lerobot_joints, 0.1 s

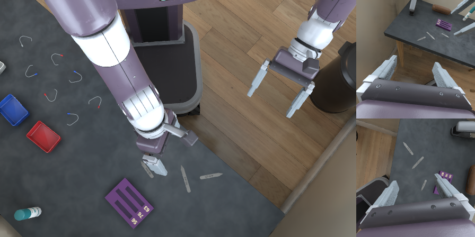R joints -29 34 27 95 -1 1 141, 475 42 126, 34 19 -92, 89 -38 25, 94. L joints 50 18 58 100 92 50 6, 372 298 133, 64 -43 -63, -55 -83 1, 94. Torso joints 723. Camera 553 65 882, -20 1 -98, 7 100 0
{"right_j1.pos": -29.1, "right_j2.pos": 33.6, "right_j3.pos": 27.5, "right_j4.pos": 94.7, "right_j5.pos": -1.1, "right_j6.pos": 1.3, "right_j7.pos": 140.7, "right_grip.pos": 100, "left_j1.pos": 50.5, "left_j2.pos": 17.5, "left_j3.pos": 58.1, "left_j4.pos": 100.2, "left_j5.pos": 92.2, "left_j6.pos": 50.3, "left_j7.pos": 6.0, "left_grip.pos": 100, "t1.pos": 723.0}

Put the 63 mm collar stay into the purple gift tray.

{"right_j1.pos": -28.9, "right_j2.pos": 36.4, "right_j3.pos": 31.4, "right_j4.pos": 81.4, "right_j5.pos": 22.9, "right_j6.pos": 11.3, "right_j7.pos": 113.3, "right_grip.pos": 57, "left_j1.pos": 50.5, "left_j2.pos": 17.5, "left_j3.pos": 58.1, "left_j4.pos": 100.3, "left_j5.pos": 92.1, "left_j6.pos": 50.4, "left_j7.pos": 6.0, "left_grip.pos": 100, "t1.pos": 722.9}
